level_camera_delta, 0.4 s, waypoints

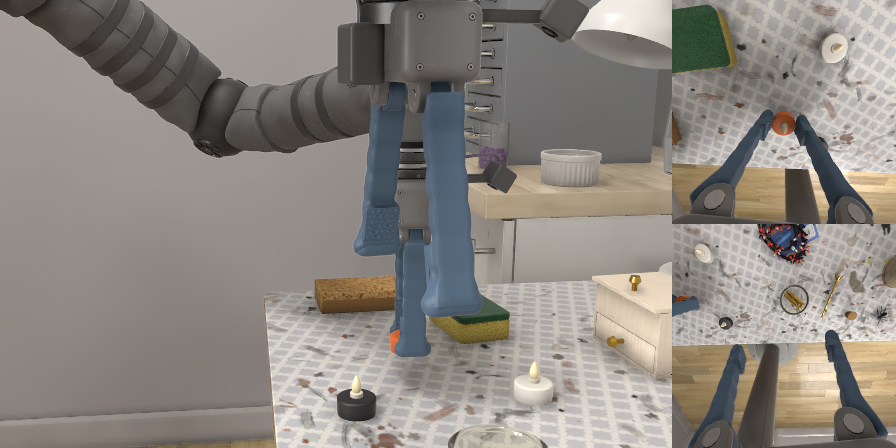R 48 131 477, 0 100 0, 25 0 -97, 124. L 75 273 732, 1 100 0, 2 0 -100, 35. Camera 321, 0 21 98, 100 0 0

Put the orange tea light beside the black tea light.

R500500500500500500500 L437516497501499502498
